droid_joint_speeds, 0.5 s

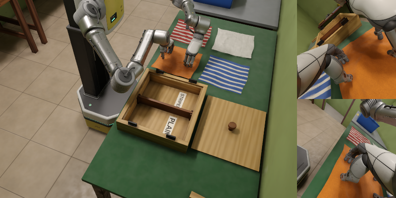R joints 51 44 -64 133 62 -63 7, 446 2 24, 0 0 -100, 6 100 0, 46, tips 14 20 134, 25 82 135, 6 82 135, -11 82 131. L joints 58 34 -54 100 84 -68 -27, 605 -9 25, 0 0 -100, 6 100 0, 46, tips 14 -20 134, 25 -81 135, 6 -82 135, -11 -83 131. Torso joints 627. Base. Camera 797 -1169 1064, -23 59 -77, 93 38 1

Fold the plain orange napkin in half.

[-0.01, -0.01, -0.01, -0.02, -0.02, 0.01, -0.01, 0.56, 0.000, 0.000, 0.000, 0.000, 0.000, 0.000, 0.000, 0.000, 0.000, 0.000, 0.000, 0.000, -0.01, 0.00, -0.01, 0.00, -0.01, 0.01, -0.01, 0.56, 0.000, 0.000, 0.000, 0.000, 0.000, 0.000, 0.000, 0.000, 0.000, 0.000, 0.000, 0.000, 0.000, 0.000, 0.000, 0.000]
